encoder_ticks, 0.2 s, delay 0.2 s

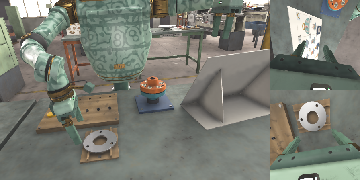R joints 72 19 -70 56 -136 100 85, 583 -149 63, -2 18 -98, 99 11 0, 110. L joints 105 74 -83 106 147 -127 -10, 412 387 297, 2 -9 -100, -100 -2 -2, 60. Torso joints 398. Base. Camera 1065 1 408, -90 8 -43, 11 99 -5
2866,2270,1251,2683,503,3187,3015,110,3241,2886,1106,3249,3721,599,1939,60,398,0,0,2048

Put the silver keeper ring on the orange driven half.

2907,2294,1174,2717,583,3144,3059,110,3161,2889,1219,3262,3742,546,1983,60,374,0,0,2048
